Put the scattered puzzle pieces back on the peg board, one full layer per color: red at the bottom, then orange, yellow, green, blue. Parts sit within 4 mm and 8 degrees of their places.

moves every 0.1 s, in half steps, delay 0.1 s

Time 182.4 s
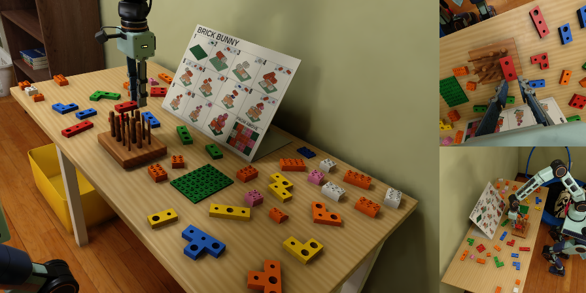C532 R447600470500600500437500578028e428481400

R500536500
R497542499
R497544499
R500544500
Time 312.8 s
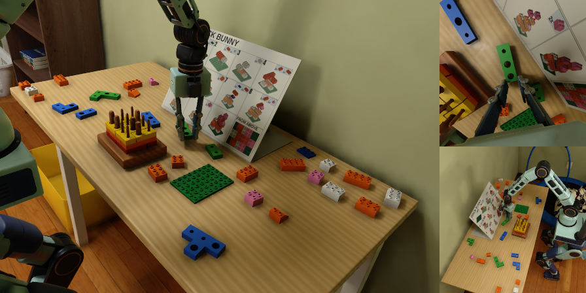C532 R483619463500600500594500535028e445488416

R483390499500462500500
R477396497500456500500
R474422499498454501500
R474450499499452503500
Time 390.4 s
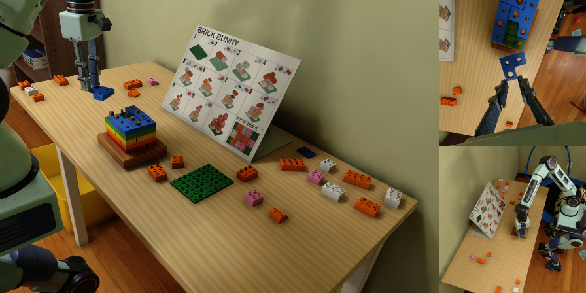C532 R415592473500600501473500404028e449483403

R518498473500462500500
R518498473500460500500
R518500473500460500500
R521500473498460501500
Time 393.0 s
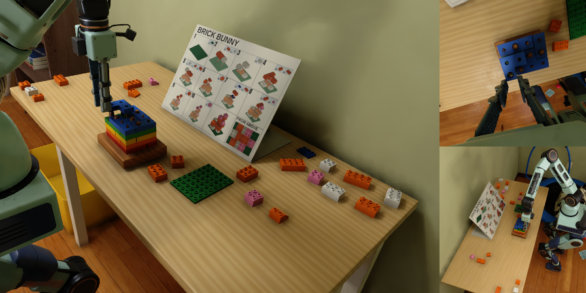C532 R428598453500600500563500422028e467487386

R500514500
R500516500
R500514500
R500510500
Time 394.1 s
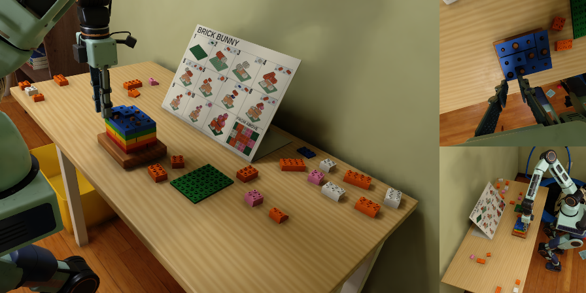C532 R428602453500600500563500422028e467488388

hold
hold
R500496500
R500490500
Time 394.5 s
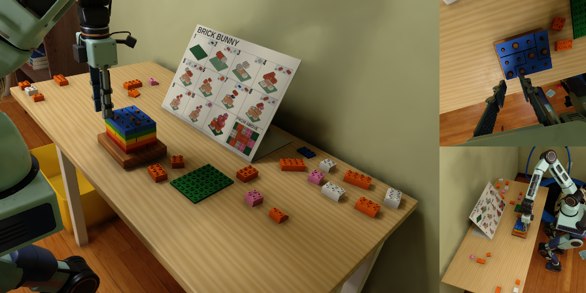C532 R428602453500600500563500422037e467488388

R500472500
R500444500
R500418500
R500404500e489474458
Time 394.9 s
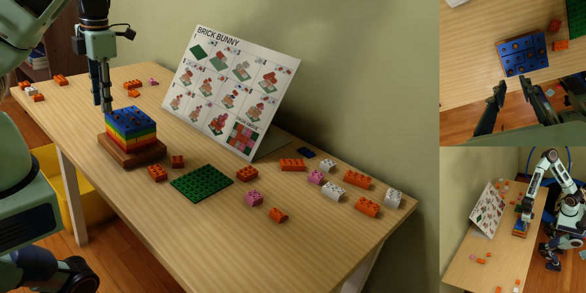C532 R428595453500600500563500422037e466485385

R501402502e488478461
R503410501500500500500e488482468
R500432500
R500460500
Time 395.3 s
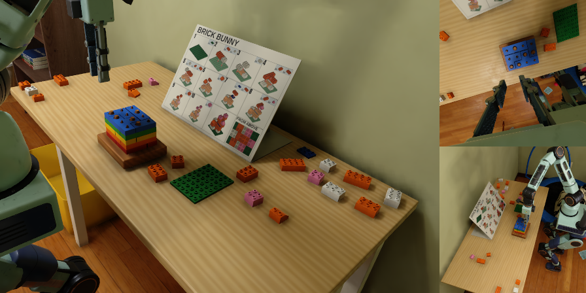C532 R428575453500600501563501422037e463480376

R500484500
hold
hold
R500500500
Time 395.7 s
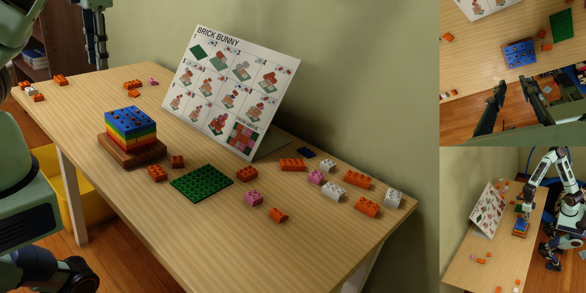C532 R428569453500600500563500422037e462479375

hold
hold
hold
hold
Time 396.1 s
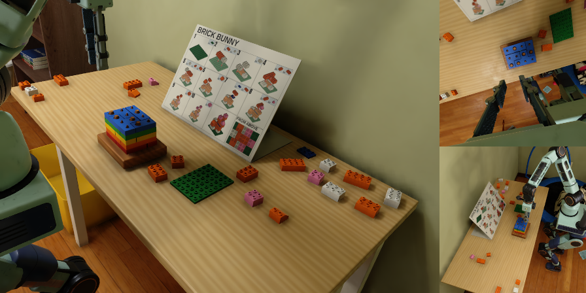C532 R428569453500600500563500422037e462479375

hold
hold
hold
hold
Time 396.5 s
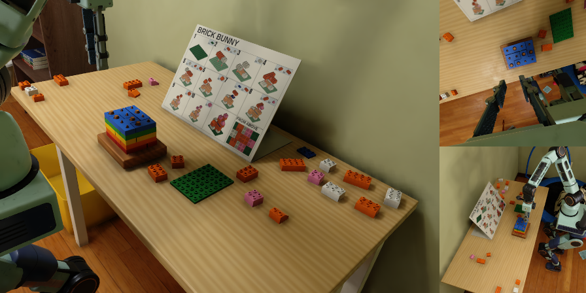C532 R428569453500600500563500422037e462479375

done
